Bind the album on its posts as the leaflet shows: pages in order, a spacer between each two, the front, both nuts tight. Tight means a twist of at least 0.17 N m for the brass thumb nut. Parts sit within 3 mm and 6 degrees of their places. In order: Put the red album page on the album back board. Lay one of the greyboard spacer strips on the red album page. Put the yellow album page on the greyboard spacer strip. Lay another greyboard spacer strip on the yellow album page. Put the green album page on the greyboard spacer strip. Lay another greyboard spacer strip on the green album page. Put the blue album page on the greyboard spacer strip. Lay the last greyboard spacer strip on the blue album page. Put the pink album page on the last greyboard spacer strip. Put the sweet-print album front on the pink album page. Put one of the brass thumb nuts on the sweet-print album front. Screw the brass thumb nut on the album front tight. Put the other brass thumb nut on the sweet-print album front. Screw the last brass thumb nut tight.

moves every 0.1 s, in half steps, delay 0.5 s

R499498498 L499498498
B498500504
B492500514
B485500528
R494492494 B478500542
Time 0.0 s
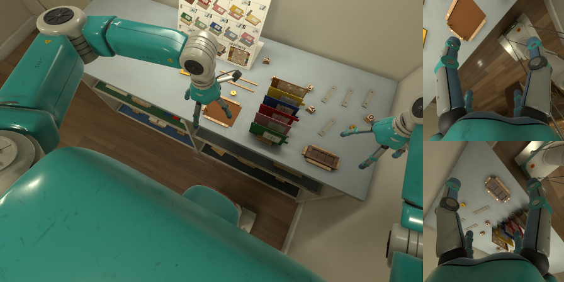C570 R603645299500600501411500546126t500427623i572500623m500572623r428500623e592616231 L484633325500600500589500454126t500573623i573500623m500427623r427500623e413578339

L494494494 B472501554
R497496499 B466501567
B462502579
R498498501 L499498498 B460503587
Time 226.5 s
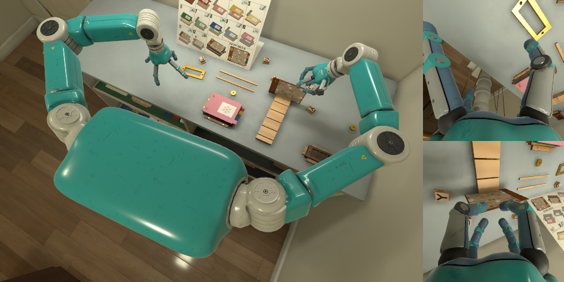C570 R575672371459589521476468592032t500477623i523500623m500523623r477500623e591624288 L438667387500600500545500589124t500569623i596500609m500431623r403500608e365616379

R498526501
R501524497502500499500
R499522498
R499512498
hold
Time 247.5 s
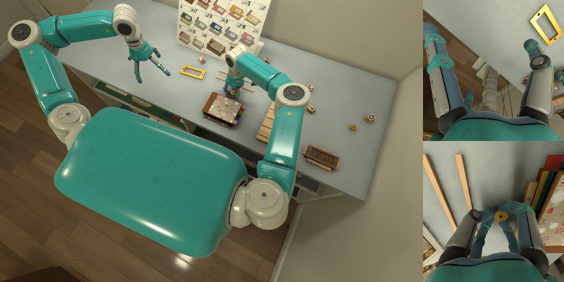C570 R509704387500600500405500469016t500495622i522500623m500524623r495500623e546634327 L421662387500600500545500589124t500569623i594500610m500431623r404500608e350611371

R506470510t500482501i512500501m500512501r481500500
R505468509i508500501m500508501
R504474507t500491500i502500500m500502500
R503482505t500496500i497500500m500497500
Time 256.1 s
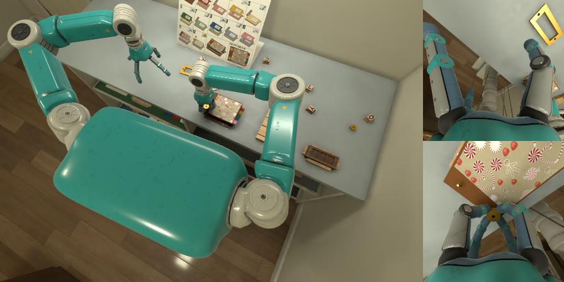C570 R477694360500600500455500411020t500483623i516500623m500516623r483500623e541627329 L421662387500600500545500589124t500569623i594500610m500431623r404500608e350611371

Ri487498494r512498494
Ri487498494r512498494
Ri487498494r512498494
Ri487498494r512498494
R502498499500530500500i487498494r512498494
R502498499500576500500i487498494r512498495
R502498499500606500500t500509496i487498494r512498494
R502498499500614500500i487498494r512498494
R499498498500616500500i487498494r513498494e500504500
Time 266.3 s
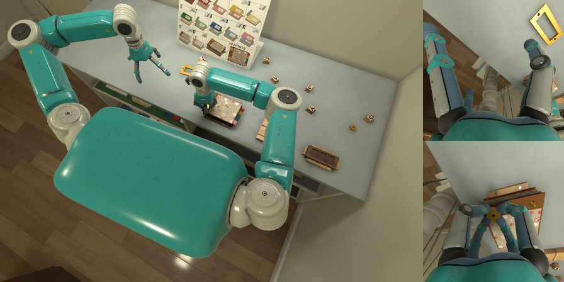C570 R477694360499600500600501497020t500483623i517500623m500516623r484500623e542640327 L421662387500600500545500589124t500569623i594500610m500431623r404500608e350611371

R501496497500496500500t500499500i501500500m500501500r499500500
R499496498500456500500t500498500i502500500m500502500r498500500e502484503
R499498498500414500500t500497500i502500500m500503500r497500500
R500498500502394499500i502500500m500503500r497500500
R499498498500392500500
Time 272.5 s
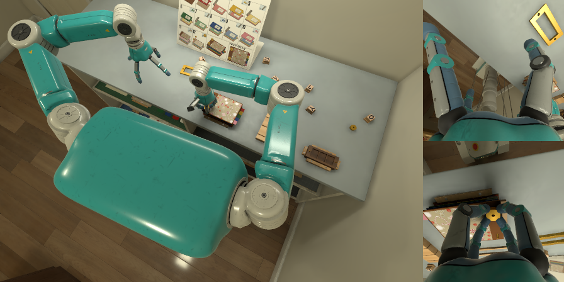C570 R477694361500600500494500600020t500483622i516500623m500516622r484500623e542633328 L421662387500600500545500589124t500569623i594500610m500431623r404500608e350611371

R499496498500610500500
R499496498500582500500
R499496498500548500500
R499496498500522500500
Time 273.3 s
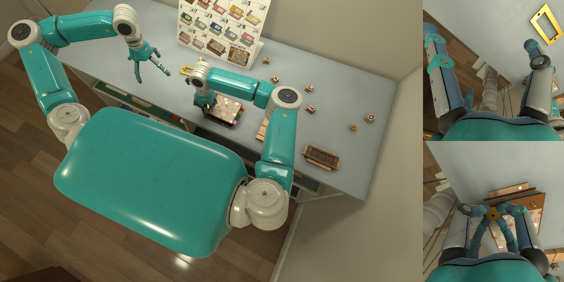C570 R477694360499600500600501498020t500483622i516500623m500516622r484500623e542639327 L421662387500600500545500589124t500569623i594500610m500431623r404500608e350611371

R499496498500494500500t500502500i497500499m500497499r504500499
R499496498500458500500t500499500i501500500m500501500r499500500
R499496498502416499500t500498500i502500500m500502500r498500500
R502498499502394499500t500498499i502500499m500502499r498500499
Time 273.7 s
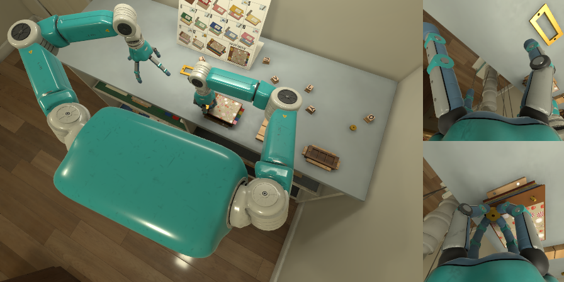C570 R477694360499600500600501491020t500483622i516500623m500516622r484500623e542640327 L421662387500600500545500589124t500569623i594500610m500431623r404500608e350611371

R502498499500390500500e502482503
R499498498500390500500i501500500m500501500r499500500
R499496498500388500500t500501500i501500500m500502500r498500500
R499498498500388500500t500500501i502500501m500502501
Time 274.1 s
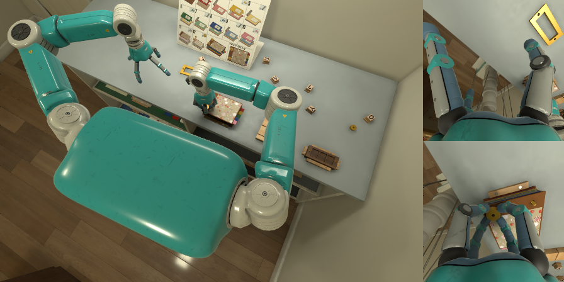C570 R477694360500600500598500522024t500481623i518500623m500518623r482500624e541638327 L421662387500600500545500589124t500569623i594500610m500431623r404500608e350611371

R500498500500388500500t500499501m500502501r498500500
R502496499500392500500e498486504
R501496497500392500500i501500500m500501500
R499498498500390500500t500499500m500501500
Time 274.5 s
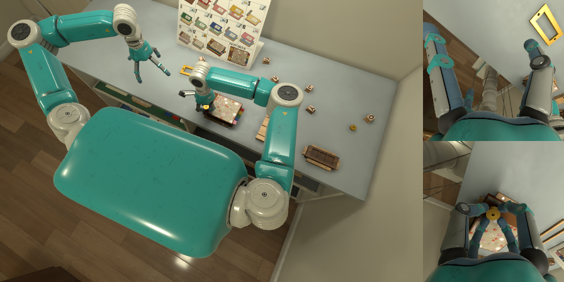C570 R477694360500600501560500580026t500480622i519500623m500519622r481500623e542636328 L421662387500600500545500589124t500569623i594500610m500431623r404500608e350611371

R499498498500388500500
R499498498500390500500e499486503
R499498498500390500500
R499496498500390500500
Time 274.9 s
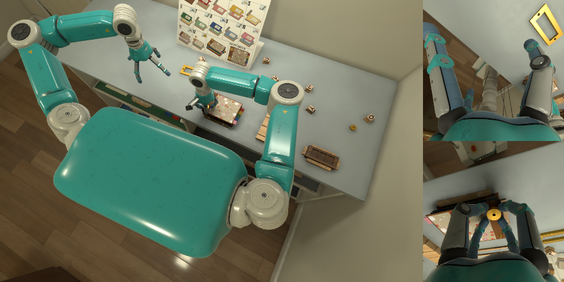C570 R477694360500600501473499596028t500479623i521500623m500521623r479500623e542633328 L421662387500600500545500589124t500569623i594500610m500431623r404500608e350611371

R500496500500392500500
R502498499500390500500
R501498497500388500500
R499496498500390500500e497490502
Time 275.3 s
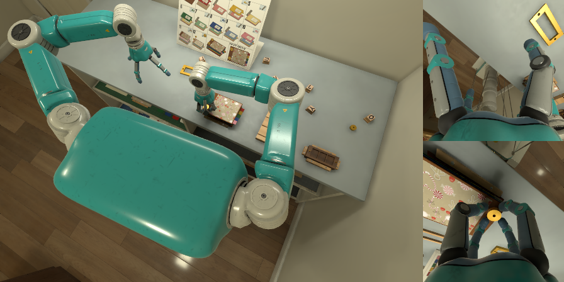C570 R477694360500600500416500554030t500479623i522500623m500521623r479500623e542631329 L421662387500600500545500589124t500569623i594500610m500431623r404500608e350611371

R499496498500390500500
R499498498501390502500
R499498498501390502500
R499498498500392500500e498490501
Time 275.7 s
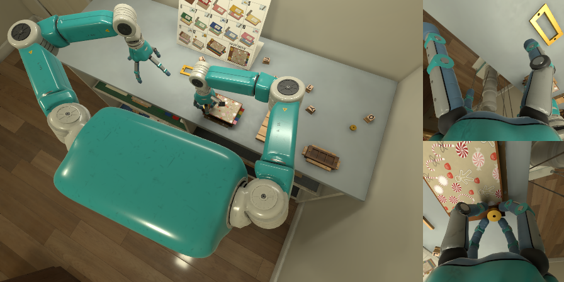C570 R477694360500600500406500466030t500478623i522500623m500521623r479500623e541629329 L421662387500600500545500589124t500569623i594500610m500431623r404500608e350611371

R499498498500390500500
R499496498500388500500
R499496498500390500500
R500498500501390502500
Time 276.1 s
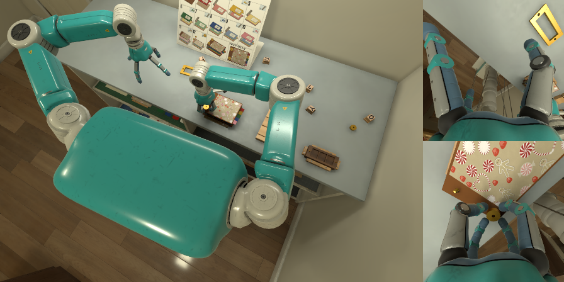C570 R477694360499600500450500413030t500478623i522500623m500521623r479500623e541628329 L421662387500600500545500589124t500569623i594500610m500431623r404500608e350611371

R499498498501398502500t500503500i496500500m500496500r504500500
R501498497500434500500t500504500i495500500m500495500
R499496498502474499500t500504500i495500500r505500500
Rt500504500i495500500m500495500r505500500
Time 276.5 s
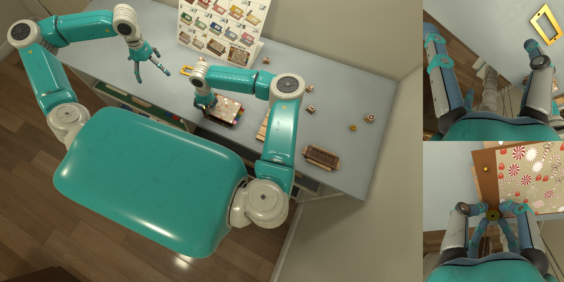C570 R477694360500600500539500408030t500478623i522500623m500521623r479500623e541627329 L421662387500600500545500589124t500569623i594500610m500431623r404500608e350611371

Rt500499500i495500500m500495500r499500500
R502498499t500502499i495500498m500496498r504500498
Rt500506497i491500495m500491495r510500495e498496501
Rt500509496i489500494m500489494r513500494
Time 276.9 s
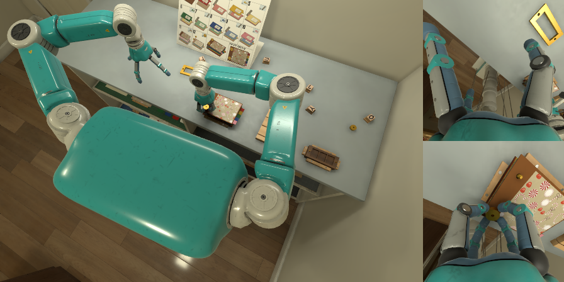C570 R477694360500600500578500437024t500481623i518500623m500518623r481500623e541627329 L421662387500600500545500589124t500569623i594500610m500431623r404500608e350611371

R499498498500508500500i490500495m500490495
R499496498500548500500
R499496498500590500500i490500495
R499496498500612500500e498502501
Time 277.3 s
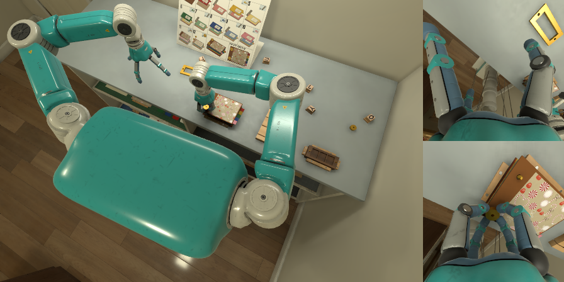C570 R477694360500600501578501437022t500481623i516500624m500516623r481500623e541626329 L421662387500600500545500589124t500569623i594500610m500431623r404500608e350611371

R499496498500616500500m500490495
R499496498500616500500
R499496498500616500500
R500496500500616500500i489500494m499489494r513500494e500502500
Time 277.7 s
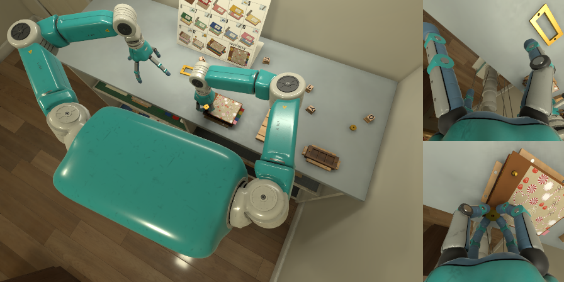C570 R477694360500600501553501415020t500483623i515500623m500516623r483500623e541627329 L421662387500600500545500589124t500569623i594500610m500431623r404500608e350611371

R500498500500616500500t500508496m499489494
R502498499500616500500m499489494
R502498499499618498500i488499494m499488494
R502496499499616498500e502502499
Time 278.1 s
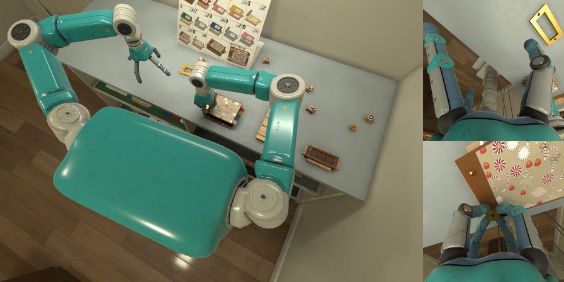C570 R477694360500600500471500404020t500483623i515500623m500516623r483500623e541628329 L421662387500600500545500589124t500569623i594500610m500431623r404500608e350611371

R500496500500616500500
R500496500500616500500
R501498497500616500500
R501498497500616500500
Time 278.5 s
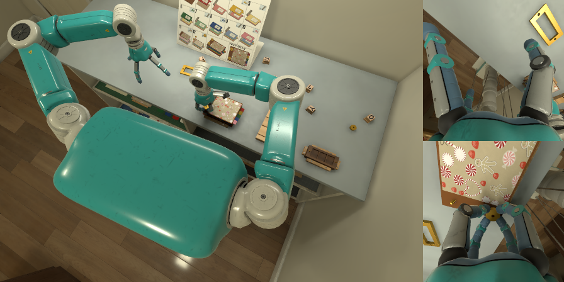C570 R477694360500600500408500460019t500483622i515500623m500516622r483500623e541629329 L421662387500600500545500589124t500569623i594500610m500431623r404500608e350611371

R499496498500616500500e503504498
R499496498500616500500
R499496498500616500500
R499498498500614500500
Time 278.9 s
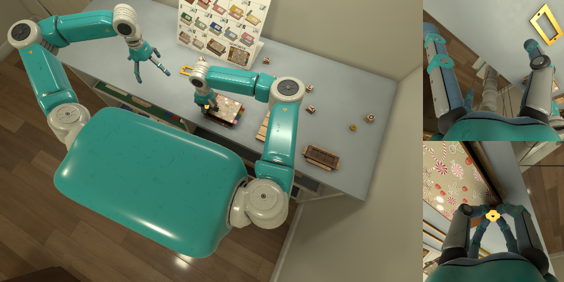C570 R477694360500600500405499533019t500483622i515500623m500516622r483500623e541630329 L421662387500600500545500589124t500569623i594500610m500431623r404500608e350611371

R499496498500616500500
R499496498500618500500e499510498
R499496498500616500500m499488495r513499494
R499496498500616500500m499488495r513499494
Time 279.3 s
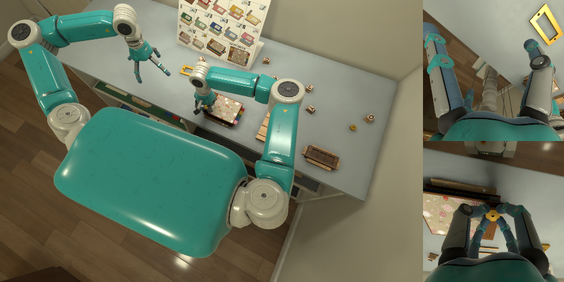C570 R477695360500600500473499596019t500483622i515500623m500516622r483500623e542633328 L421662387500600500545500589124t500569623i594500610m500431623r404500608e350611371

R499496498500616500500m499488495r513499494
R499498498500616500500i488499494m499488494r513499494e499512498
R499496498500610500500i488499494m499488494r513499494
R499496498500582500500i488499494m499488494r513499494
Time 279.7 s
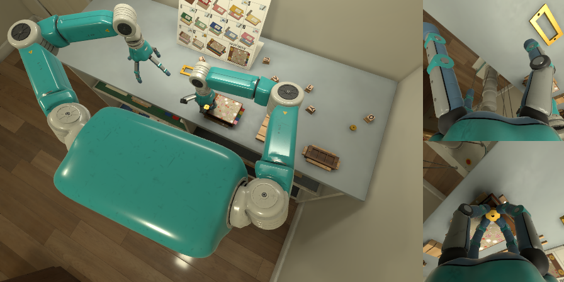C570 R477695360500600500555500584019t500483622i515500623m500516622r483500623e542635328 L421662387500600500545500589124t500569623i594500610m500431623r404500608e350611371

R499496498500550500500i488499494m499488494r513499494
R499496498500522500500i488499494m499488494r513499494
Ri488499494m498488494r513499494
Ri488499494m498488494r513499494
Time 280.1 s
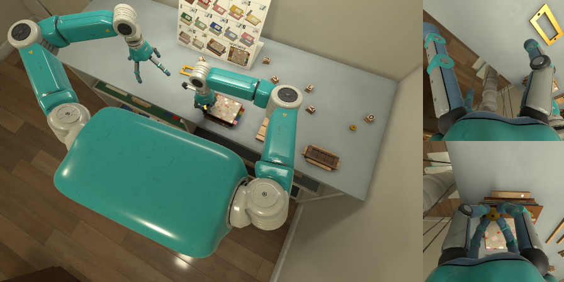C570 R477695360500600500599500515019t500483622i515500623m500515623r483500623e542638327 L421662387500600500545500589124t500569623i594500610m500431623r404500608e350611371

Ri489499495m498488494r513499494
Rt500506498i491499496m499491496r510499496
R499496498500502500500t500502499i497500499m500497499r503500499
R499496498500496500500t500499500i501500500m500501500r499500500
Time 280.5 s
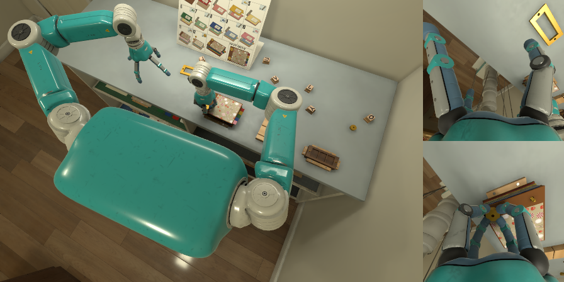C570 R477695360499600500600501492019t500483622i515500623m500515623r483500623e542639327 L421662387500600500545500589124t500569623i594500610m500431623r404500608e350611371

R499496498500456500500t500498500i502500500m500502500r498500500
R499498498502414499500t500497500i503500500m500503500r497500500
R501498497502394499500i502500499e502480503
R501498497500390500500
R500496500498390501500i502500500m500502500
R499498498500390500500i502500501m500502500
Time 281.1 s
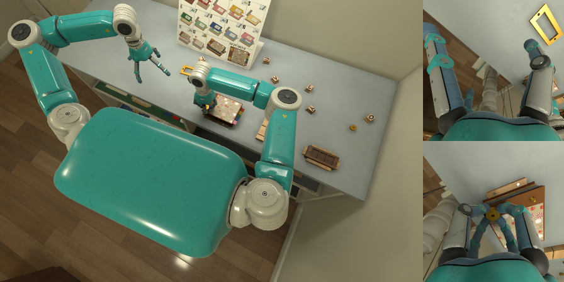C570 R477694360499600500600501497022t500482623i517500623m500517623r481500623e542639327 L421662387500600500545500589124t500569623i594500610m500431623r404500608e350611371

R499498498500390500500i502500501m500502500
R499498498500390500500t500499500r499500500
R500496500500392500500i501500500e501484502
R502496499500390500500
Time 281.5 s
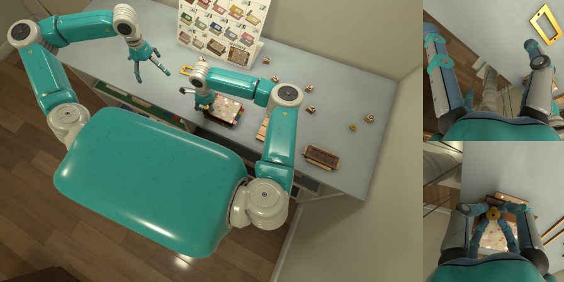C570 R477694360500600500566500575027t500479623i519500622m500520623r479500623e542636328 L421662387500600500545500589124t500569623i594500610m500431623r404500608e350611371

R499498498500388500500
R499498498500390500500
R499498498500390500500
R501498497500390500500e501486502
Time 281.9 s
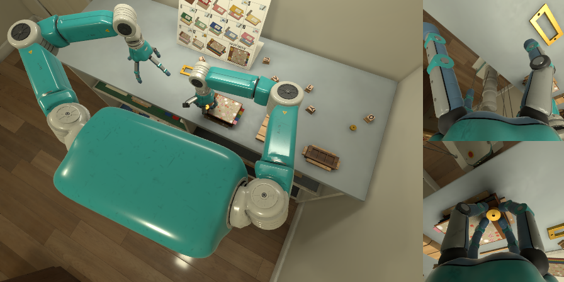C570 R477694360500600500492500600030t500478623i521500623m500521623r479500623e541633328 L421662387500600500545500589124t500569623i594500610m500431623r404500608e350611371

R499498498500390500500
R500496500500390500500
R499496498500392500500
R499496498500392500500
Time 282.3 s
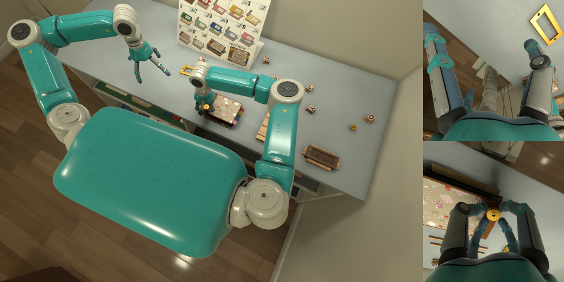C570 R477694360500600500429500570030t500478623i521500623m500521623r478500623e541632329 L421662387500600500545500589124t500569623i594500610m500431623r404500608e350611371

R499498498500390500500
R500498500501390502500e503488501
R499498498501388502500
R501496497500388500500
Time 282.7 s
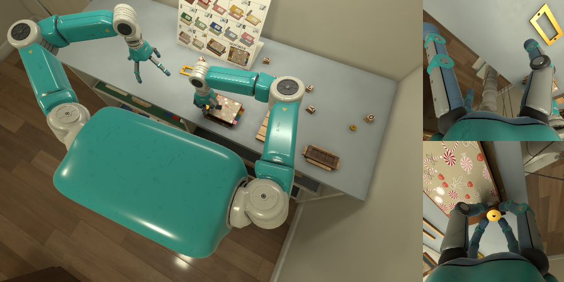C570 R477694360500600500400500496030t500478623i521500623m500521623r478500623e541629329 L421662387500600500545500589124t500569623i594500610m500431623r404500608e350611371

R499496498500390500500
R500498500500390500500
R499498498500390500500
R499498498500390500500
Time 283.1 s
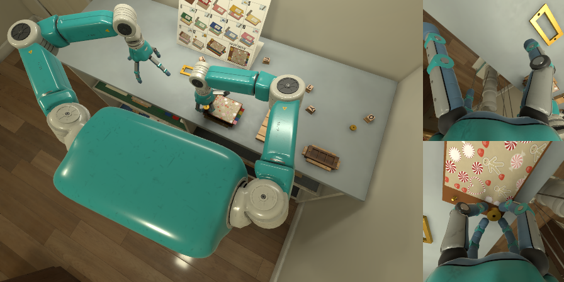C570 R477695360499600501442500419030t500478623i521500623m500521623r478500623e541627329 L421662387500600500545500589124t500569623i594500610m500431623r404500608e350611371

R499496498500390500500e498490501
R499496498501398502500t500503500i496500500m500496500r505500500
R501498497501436502500t500504500i495500500m500495500
R501498497500474500500t500504500i495500500m500495500r506500500
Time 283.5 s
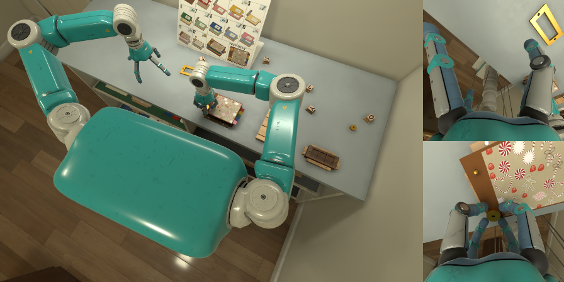C570 R477695360500600500519500402030t500478623i521500623m500521623r478500623e541627329 L421662387500600500545500589124t500569623i594500610m500431623r404500608e350611371

Rt500504501i495500500m500495500
Rt500499500m500494500r501500499
Rt500503498i495500497m500495497r507500497
Rt500506496i490500494m500490494r512500494
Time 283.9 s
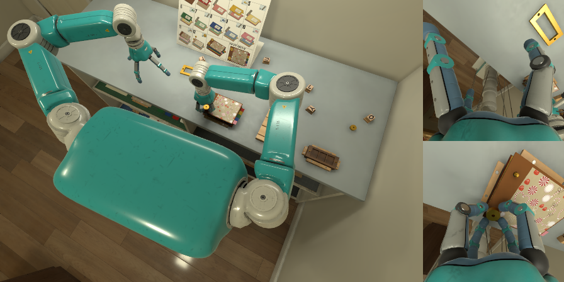C570 R477694360499600500575501433027t500480623i520500623m500520623r480500623e541626329 L421662387500600500545500589124t500569623i594500610m500431623r404500608e350611371

Rt500507497i490500495
R499498498500508500500i491500496m500491496r511500495
R499496498500548500500
R500496500502590499500
R500498500502610499500e500500500
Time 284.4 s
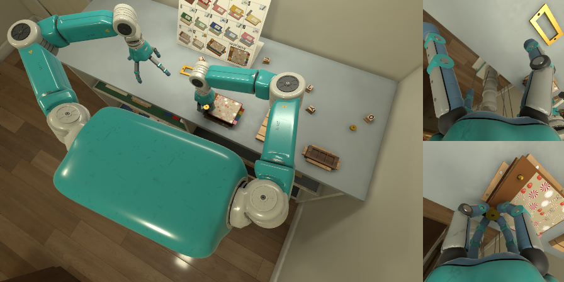C570 R477694360500600500578500437022t500481623i517500623m500516624r482500624e541626329 L421662387500600500545500589124t500569623i594500610m500431623r404500608e350611371

R499498498500616500500
R499496498500616500500
R500496500500616500500
R500498500500616500500e500504500
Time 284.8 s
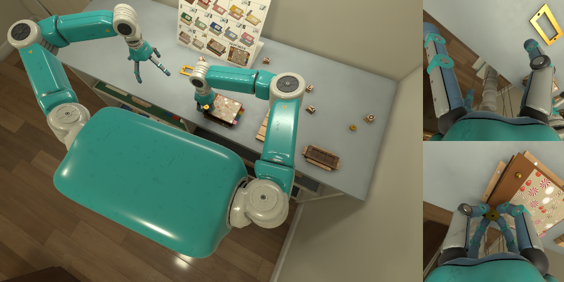C570 R477695360499600500568500426020t500482623i516500623m500516623r483500623e541626329 L421662387500600500545500589124t500569623i594500610m500431623r404500608e350611371

R502498499500616500500
R502496499499616498500
R502496499499616498500
R500498500500616500500t500506497i489499495m500489495r512499495
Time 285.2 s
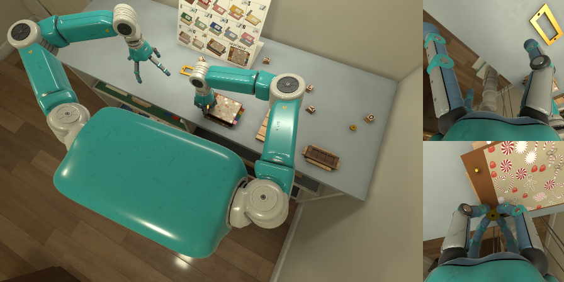C570 R477695360499600500481500402020t500482623i516500623m500516623r483500623e541628329 L421662387500600500545500589124t500569623i594500610m500431623r404500608e350611371

R499498498500618500500i491499496m500490496r510499496e503502498
R499498498500618500500i489499495m500489495r511499495
R499496498500616500500i490499496m500491496r510499496
R499496498500616500500t500505498i491499496
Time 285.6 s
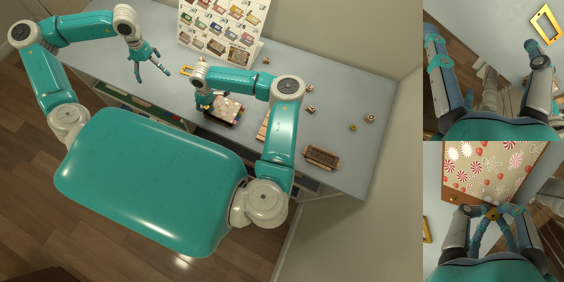C570 R477695360500600500419500441020t500483623i516500623m500516623r483500623e541628329 L421662387500600500545500589124t500569623i594500610m500431623r404500608e350611371

R499498498500616500500
R499498498500616500500i491499496
R499496498500616500500e502504499
R499496498500616500500
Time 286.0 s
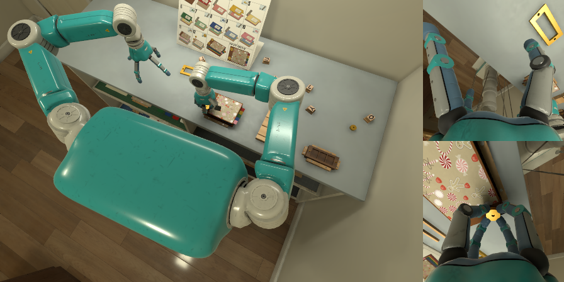C570 R477695360500600500403500522020t500483622i516500623m500516623r483500623e541629329 L421662387500600500545500589124t500569623i594500610m500431623r404500608e350611371

R499498498500616500500
R499498498500616500500
R499496498500616500500
R499498498500614500500e501510497
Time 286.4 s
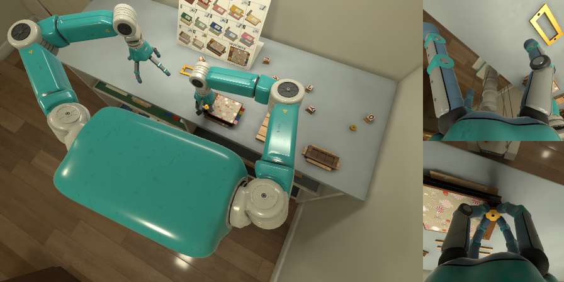C570 R477695360500600501453499588020t500483623i516500623m500516623r483500623e542632328 L421662387500600500545500589124t500569623i594500610m500431623r404500608e350611371

R499498498500616500500
R499498498500616500500
R499498498500610500500
R499496498500582500500
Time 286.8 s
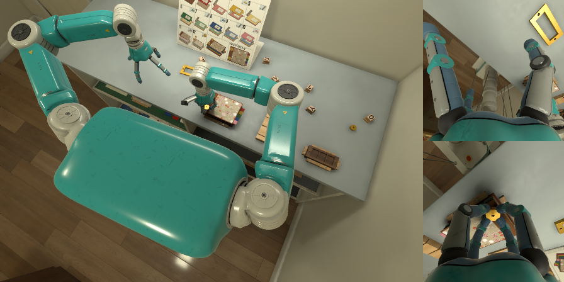C570 R477695360500600500546500589020t500483623i516500623m500516623r483500623e542635328 L421662387500600500545500589124t500569623i594500610m500431623r404500608e350611371

R499496498500550500500
R499496498500522500500
R499496498500508500500
Rt500507497i489499495m500490495r511499495
